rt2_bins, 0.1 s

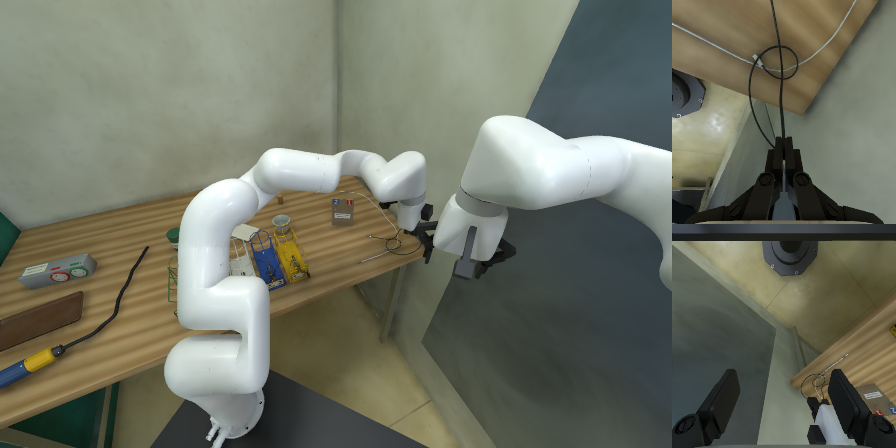R 389 -48 303, 0 0 -100, 0 100 0, 89. L 649 48 140, 23 -18 -96, 94 -20 27, 2. Camera -25 33 714, 69 29 -66, 39 -92 0

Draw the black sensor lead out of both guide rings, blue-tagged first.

0 128 128 128 128 128 128 0 128 128 128 128 128 128 255
